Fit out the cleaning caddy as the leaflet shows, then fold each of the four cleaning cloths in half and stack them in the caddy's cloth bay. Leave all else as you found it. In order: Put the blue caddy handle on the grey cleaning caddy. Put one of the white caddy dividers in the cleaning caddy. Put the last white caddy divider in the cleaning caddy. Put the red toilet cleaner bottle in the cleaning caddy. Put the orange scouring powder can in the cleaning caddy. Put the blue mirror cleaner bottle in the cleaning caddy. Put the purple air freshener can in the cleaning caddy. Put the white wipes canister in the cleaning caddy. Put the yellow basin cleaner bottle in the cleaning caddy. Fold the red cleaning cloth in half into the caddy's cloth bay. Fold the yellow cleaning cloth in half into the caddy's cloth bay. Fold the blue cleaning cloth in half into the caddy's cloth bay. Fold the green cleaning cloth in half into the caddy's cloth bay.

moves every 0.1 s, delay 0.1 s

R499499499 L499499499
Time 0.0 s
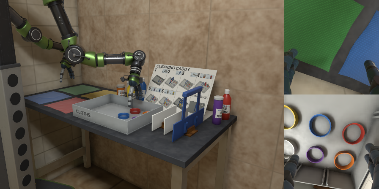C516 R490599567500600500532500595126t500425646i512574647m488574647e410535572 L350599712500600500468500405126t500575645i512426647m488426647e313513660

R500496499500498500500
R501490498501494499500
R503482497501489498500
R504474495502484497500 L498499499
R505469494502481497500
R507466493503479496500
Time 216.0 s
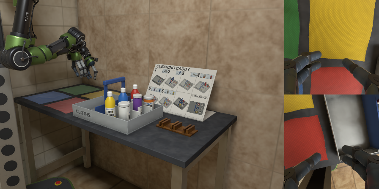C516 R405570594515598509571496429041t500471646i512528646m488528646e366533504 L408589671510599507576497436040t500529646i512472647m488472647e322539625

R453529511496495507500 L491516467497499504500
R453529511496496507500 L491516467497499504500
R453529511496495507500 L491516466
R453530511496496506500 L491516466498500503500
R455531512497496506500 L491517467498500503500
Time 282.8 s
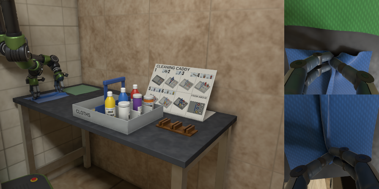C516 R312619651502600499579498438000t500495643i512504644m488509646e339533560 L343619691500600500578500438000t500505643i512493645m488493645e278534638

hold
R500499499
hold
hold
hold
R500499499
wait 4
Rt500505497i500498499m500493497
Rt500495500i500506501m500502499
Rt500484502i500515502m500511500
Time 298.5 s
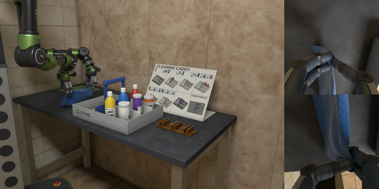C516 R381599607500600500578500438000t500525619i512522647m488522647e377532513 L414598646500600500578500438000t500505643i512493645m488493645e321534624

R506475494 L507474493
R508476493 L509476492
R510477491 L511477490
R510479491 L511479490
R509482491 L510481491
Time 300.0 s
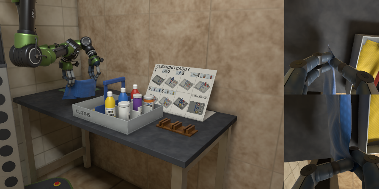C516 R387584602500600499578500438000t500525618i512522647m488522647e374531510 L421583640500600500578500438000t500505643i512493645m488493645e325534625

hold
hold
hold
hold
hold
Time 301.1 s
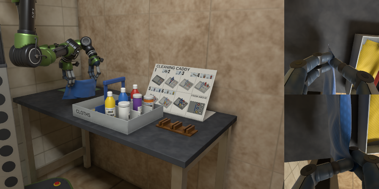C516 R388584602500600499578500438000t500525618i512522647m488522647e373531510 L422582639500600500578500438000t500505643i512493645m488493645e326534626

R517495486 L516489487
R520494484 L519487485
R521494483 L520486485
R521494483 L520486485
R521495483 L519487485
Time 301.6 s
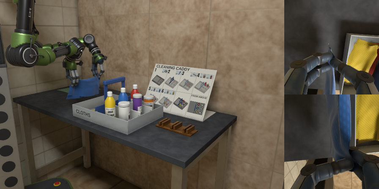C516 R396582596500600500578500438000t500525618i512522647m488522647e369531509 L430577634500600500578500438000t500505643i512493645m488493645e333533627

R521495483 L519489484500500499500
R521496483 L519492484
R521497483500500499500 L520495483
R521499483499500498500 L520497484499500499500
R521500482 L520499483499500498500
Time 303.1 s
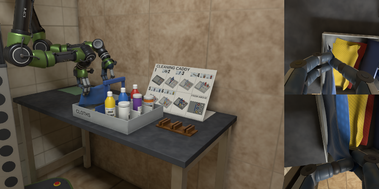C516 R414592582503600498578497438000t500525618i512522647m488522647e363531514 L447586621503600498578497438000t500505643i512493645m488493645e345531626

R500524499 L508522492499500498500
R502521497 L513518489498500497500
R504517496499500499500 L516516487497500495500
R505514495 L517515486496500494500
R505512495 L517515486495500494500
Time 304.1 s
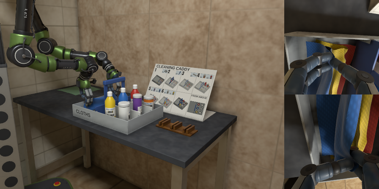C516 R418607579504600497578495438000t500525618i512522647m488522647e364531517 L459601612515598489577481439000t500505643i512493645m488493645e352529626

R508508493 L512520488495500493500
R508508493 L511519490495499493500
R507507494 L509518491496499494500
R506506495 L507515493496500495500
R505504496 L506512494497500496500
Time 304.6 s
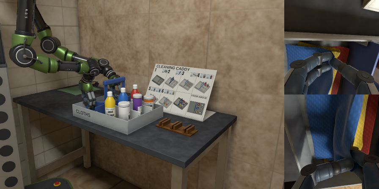C516 R422611576504600497578495438000t500525618i512522647m488522647e365532520 L464610607524595481575469441000t500505643i512493645m488493645e359527626

R504503497 L504509496
L503507497499500498500
R501501499
hold
hold
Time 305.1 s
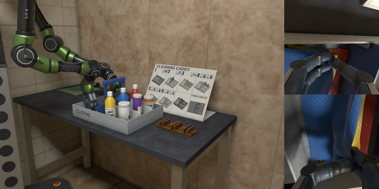C516 R424612575504600497578495438000t500525618i512522647m488522647e366532521 L466613605527594480574466442000t500505643i512493645m488493645e362525625

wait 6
Ri500507500m500507500
Ri500510502m500510502
Ri500510502
Ri500510501m500510501
Ri500509501m500509501
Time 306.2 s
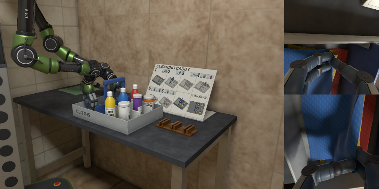C516 R424612575504600497578495438000t500527616i512532649m488532649e366532521 L466613605527594480574466442000t500505643i512493645m488493645e362525625

Ri500508500m500509500
Ri500508500m500508500
Ri500507499m500507499
Ri500507499m500507499
Ri500507499m500507499
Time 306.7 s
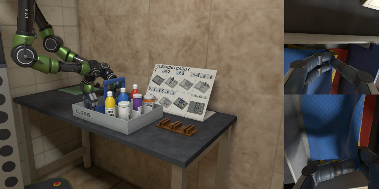C516 R424612575504600497578495438000t500527616i512544649m488544649e366532521 L466613605527594480574466442000t500505643i512493645m488493645e362525625

Ri500507499m500507499
Ri500507499m500507499
Ri500507499m500507499
hold
Ri500503499 Lt500495498i500504499m500505498
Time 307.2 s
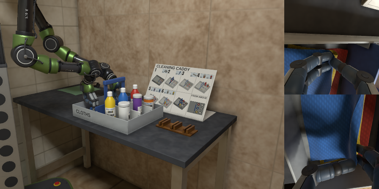C516 R424612575504600497578495438009t500527616i512552647m488553647e366532521 L466613605527594480574466442000t500505643i512493645m488493645e362525625

Lt500503500i500498500m500498500
Lt500513502i500490501m500490501
Lt500517503i500486502m500486502
hold
Lm500493501
Lm500497500
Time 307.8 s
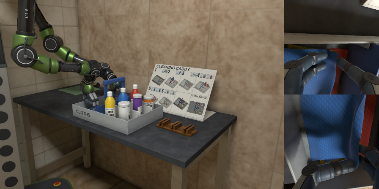C516 R424612575504600497578495438010t500527616i512554647m488554647e366532521 L466613605527594480574466442023t500521646i512480647m488480647e362525625

Lt500501500
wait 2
R500495499 L498494500
R501490498 L498489500
R503483497 L498480501
R504479496500499499500 L497475502
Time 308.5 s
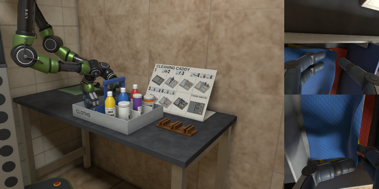C516 R424610575504600497578495438010t500527616i512554647m488554647e365532521 L466611605527594480574466442026t500522646i512479647m488479647e360526625

R504479496 L496471504500500501500
R504481496 L494470506
R503484497499500499500 L492470508501500502500
R502486497 L491471509502500503500
R501488498499500499500 L490473511503500504500
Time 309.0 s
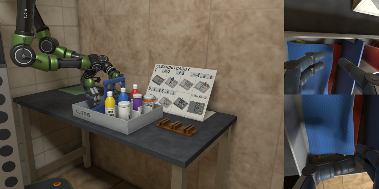C516 R426603574505600497579494439010t500527616i512554647m488554647e364532521 L464601607526594480574467442026t500523646i512479647m488479647e354528626

R500490499499500499500 L489474513503500504500
R500491499 L487475514503500504500
R500492499499500499500 L487476514503500504500
R500493499 L487478513503500504500
R500495500 L489481511503500504500
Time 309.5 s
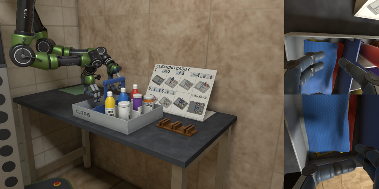C516 R427598573506600495579492439010t500527616i512554647m488554647e364532520 L459589613520597484576474440026t500523646i512479647m488479647e349530627

R499496500 L492485509
R499497500 L494489506502500502500
L496494504
R499498500
hold
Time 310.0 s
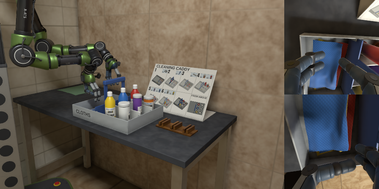C516 R427597573506600495579492439010t500527616i512554647m488554647e364532520 L457584616517598487577478440026t500523646i512479647m488479647e348531627

hold
hold
R499500500500500499500t500495507i500493500m500493500
Rt500492510i500490501m500490501
Rt500492510m500490501
Rt500491509i500490500m500490500
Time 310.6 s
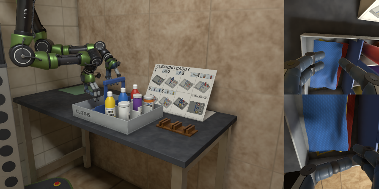C516 R427597573507600495579491439009t500521624i512547647m488547648e363532520 L457584616517598487577479440026t500523646i512479647m488479647e348531627

Rt500490509i500490500m500490500
Rt500490509i500490500m500490500
Rt500489508i500490499m500490499
Rt500489508i500490499m500490499
Rt500488507i500490498m500490498
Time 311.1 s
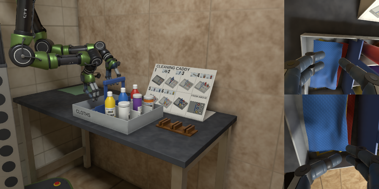C516 R427597573507600495579491439009t500508635i512534647m488534647e363532520 L457584616517598487577479440026t500523646i512479647m488479647e348531627

Rt500488506i500491498m500490498
Rt500488506i500491498m500491498
Rt500487506i500491498m500491498
Rt500487505i500491497m500491497
Rt500487504i500491497m500491497
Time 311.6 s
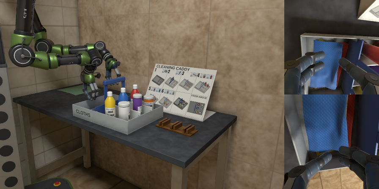C516 R427597573507600495579491439014t500490645i512521644m488520644e363532520 L457584616517598487577479440026t500523646i512479647m488479647e348531627

R499500499t500486504i500491497m500491497
R499501498501500499500t500486503i500491497m500491497
R499502497502500499500t500486502i500491496m500491496
R499504496503500498500t500486501i500492496m500492496
R500505496504500498500t500486501i500492496m500492496
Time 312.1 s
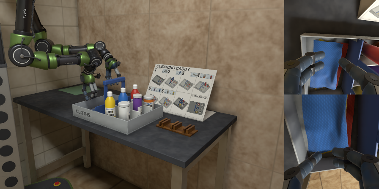C516 R427597572508600497579492439022t500467650i512507638m488506639e362531520 L457584616517598487577479440026t500523646i512479647m488479647e348531627

R500505495505500497500t500486500i500492495m500492495
R500505495505500497500t500485499i500492495m500492495
R500505495505499497500t500485499i500492495m500492495 L499499500
R500506495505499497500t500485498i500493495m500493495
R500506495505500497500t500487498i500493495m500493495
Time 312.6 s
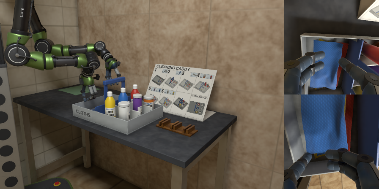C516 R428600571511599503579493438032t500448650i512497632m488496633e359531520 L457584616517598487577479440026t500523646i512479647m488479647e348531627

R500506495504500497500t500489498i500493494m500493494
R499506495504500497500t500492498i500493494m500493494
R499505495504500497500t500494499i500494494m500494494
R499505496504500498500t500495499i500494494m500494494
R500503496504500498500t500496500i500494494m500494494
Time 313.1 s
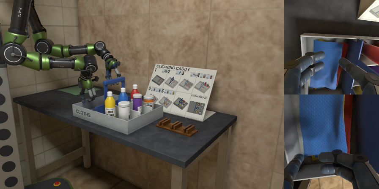C516 R428603568515598510578494438036t500433647i512486623m488486624e355530520 L457584616517598487577479440026t500523646i512479647m488479647e348531627

R500503497t500496500i500494494m500494494
Rt500495499i500495493m500495493
R499501499t500495498i500495493m500495494
Ri500496494m500497495
Ri500497495m500498496
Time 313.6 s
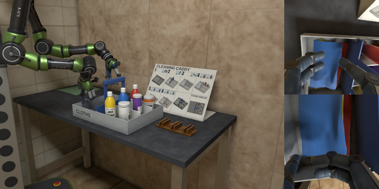C516 R428603568516598512578495438036t500426646i512479615m488479616e354529521 L457584616517598487577479440026t500523646i512479647m488479647e348531627

Rt500499500i500499496m500499497
Ri500499496m500499496
R499500500i500500497
R499504500i500500497m500500497
R498510500i500500497m500500497
R498518500501499499500i500500497m500500497
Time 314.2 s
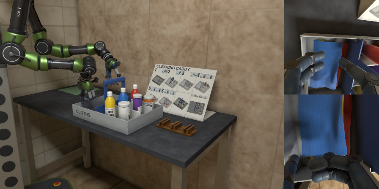C516 R428605568516598512578495438035t500425646i512477607m488477609e354530521 L457584616517598487577479440026t500523646i512479647m488479647e348531627

R498524500i500500497m500500497
R498525500i500500497m500500497
R498523500i500500497m500500497
R499518500i500500497m500500497
R499513500i500500497m500500497
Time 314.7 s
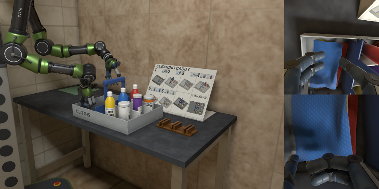C516 R428614568517598513579495439035t500425646i512477603m488477605e356530522 L457584616517598487577479440026t500523646i512479647m488479647e348531627

R499507500i500500497m500500497
Ri500500497m500500497
Ri500501497m500501497
Ri500501497m500501497
Rm500501497
Rm500501497
R499500500m500500498
hold
R499501500
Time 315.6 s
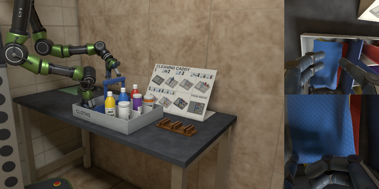C516 R428616568517598513579495439036t500425646i512478597m488478597e356530522 L457584616517598487577479440026t500523646i512479647m488479647e348531627

hold
R499501500
hold
R499501500
hold
hold
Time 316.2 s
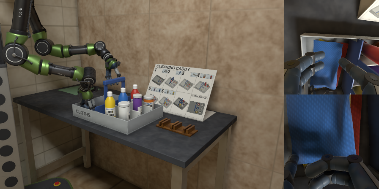C516 R428617568517598513579495439036t500425646i512478597m488478597e357530522 L457584616517598487577479440026t500523646i512479647m488479647e348531627

R499500500
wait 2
R499500499
R500500498
R501501497
R502501496
R503501496
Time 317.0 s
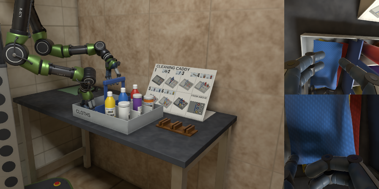C516 R428617567517598513579495439036t500425646i512478597m488478597e357530522 L457584616517598487577479440026t500523646i512479647m488479647e348531627

R503500496
R503500496
R502501496
R502501496
R502501496
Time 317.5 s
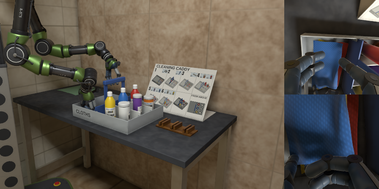C516 R430618566517598514579495439037t500424645i512478597m488478597e357531523 L457584616517598487577479440026t500523646i512479647m488479647e348531627

R502501496
R502501496
R502500496
R502500496
R502500497
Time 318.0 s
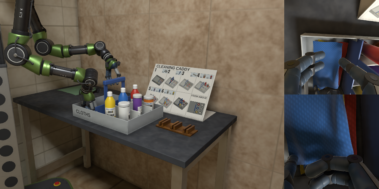C516 R431618564517598514579495439038t500424645i512478597m488478597e358531524 L457584616517598487577479440026t500523646i512479647m488479647e348531627

hold
hold
hold
R499495500
R498490500
R497482501499500500500
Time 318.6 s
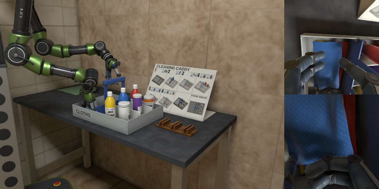C516 R431618564517598514579495439038t500424645i512478597m488478597e358531525 L457584616517598487577479440026t500523646i512479647m488479647e348531627

R497477502
R497473505497501501500
R496473508496501501500
R495473511494501502500
R495474513494500502500
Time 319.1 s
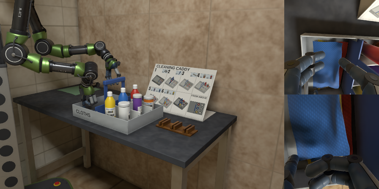C516 R430608565516598510578493438037t500425646i512478597m488478597e356530522 L457584616517598487577479440026t500523646i512479647m488479647e348531627

R496477512494500503500
R497480511495500502500
R497484508496500502500
R497488506
R498493504499500501500
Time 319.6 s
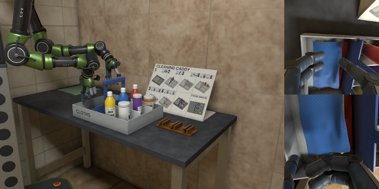C516 R429600569513599503578491439037t500425646i512478597m488478597e358531520 L457584616517598487577479440026t500523646i512479647m488479647e348531627

hold
hold
R499499500
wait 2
B499503501
B497511504
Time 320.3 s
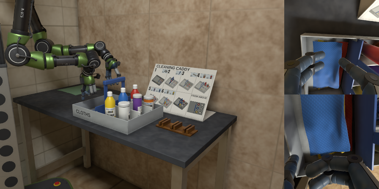C516 R429598570512599502579491439037t500425646i512478597m488478597e359531520 L457584616517598487577479440026t500523646i512479647m488479647e347531627

B495517507
B496514506
hold
B500501500
B499501500
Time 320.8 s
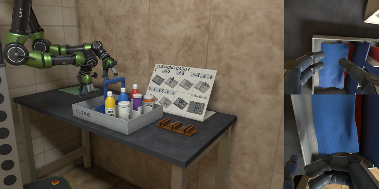C516 R424598576513599501579491440037t500425646i512478597m488478597e356531524 L451584623517598487578478441026t500523646i512479647m488479647e342531631

B499502501
B499503502
B499505502
B498506502
B498507502
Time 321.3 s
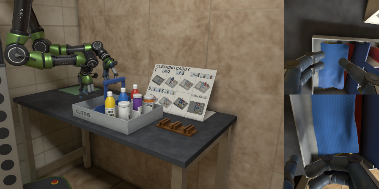C516 R424598576512599502580492440037t500425646i512478597m488478597e355531525 L451584622517598488578479441026t500523646i512479647m488479647e341531632

B498507503
B498508503
B498508503
B497509504
B497510504
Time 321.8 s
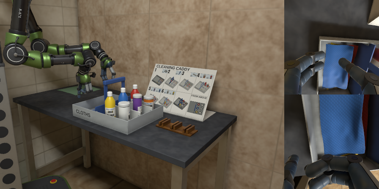C516 R421598580512599502580491441037t500425646i512478597m488478597e352531528 L447584627517598487579479442026t500523646i512479647m488479647e337531635

B497510504
B497510504
B497511505
B497511504
B497511504
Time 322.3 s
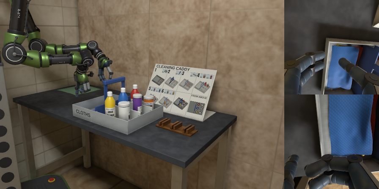C516 R416598585512599502581491442037t500425646i512478597m488478597e349531532 L442584632517598488579479443026t500523646i512479647m488479647e333531638

B496511504
B497511505
B497511504
B497510504
B497510504
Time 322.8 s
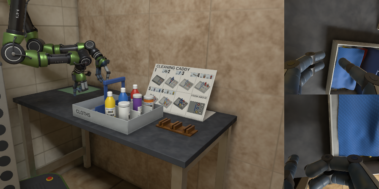C516 R412598590512599502582491443037t500425646i512478597m488478597e345531536 L437584638518598488580479444026t500523646i512479647m488479647e327531642

B497510504
B497510504
B497509504
B498508504
B498508503
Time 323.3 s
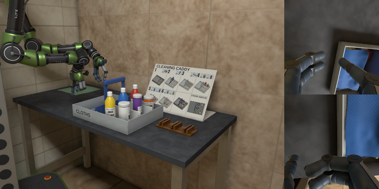C516 R408598595512599503583491445037t500425646i512478597m488478597e342531539 L432584643518598488581479445026t500523646i512479647m488479647e322531645

B498507502
B498506502
B498505502
L499499499 B499504502
B499504502
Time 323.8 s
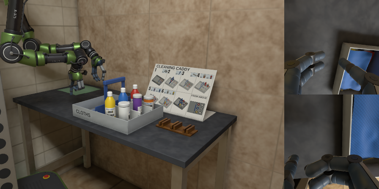C516 R405598598512599503583491445037t500425646i512478597m488478597e339531542 L429584646518598488582479446026t500523646i512479647m488479647e319531647

hold
B499502500
hold
hold
hold
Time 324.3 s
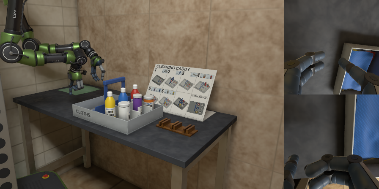C516 R404598599512599503583491446037t500425646i512478597m488478597e339531543 L427584647518598488582479446026t500523646i512479647m488479647e318531648

hold
hold
hold
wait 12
R495498509t500509500i500538544m500539544 L496499509t500508500i500492500m500492500
R491497520500501501500t500512500i500555549m500555549 L492499519501501501500t500512500i500488500m500488500
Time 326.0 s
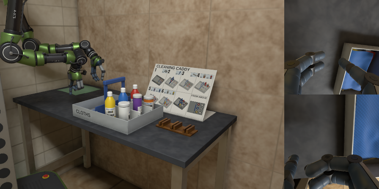C516 R404598599512599503583491446037t500425646i512478597m488478597e339531543 L427584647518598488582479446026t500523646i512479647m488479647e318531648

R485495536499502502500t500511500m500553541 L487499534501501502500
R481493548t500510499 L484500545502502503500
R477492555499502503500t500511500 L482500552502502503500
R476492558499503503500t500511500 L481500555502503503500
R476492558499503503500t500512500 L480499555502502503500
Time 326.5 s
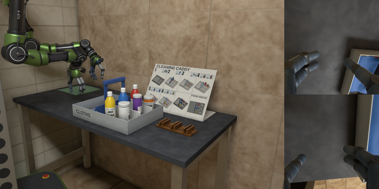C516 R398596613511599501583492444074t500441646i512532646m488532646e346532542 L423584660515598490581482445050t500534646i512467647m488467647e317531651

R476491559500503503500t500511500 L480499555503502503500
R476491559500503503500t500511500 L480499555503502504500
R476491558500503503500t500511500 L481499555503503504500
R476492558500503503500t500507500 L481499555503503504500
R476492558500502503500t500502500i500497500m500497500 L481499555503502503500
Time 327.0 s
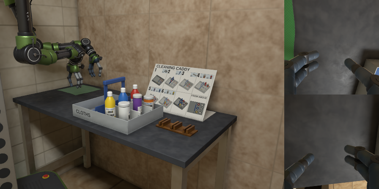C516 R387593640506600498580494440057t500459646i512533646m488533647e359534555 L414584686510599493580488441050t500534646i512467647m488467647e319529659

R476494558500502503500t500503500i500500501m500501500 L480500554503502503500
R475495557500501503500t500503499i500498500m500498500 L479501554502502503500
R474497557501501502500t500509498i500495499m500495499 L479502554502502503500
R473499556501501502500t500501500i500500499m500500499 L478504553502501503500
R473500556t500501500i500502500m500502500 L478506553502500503500
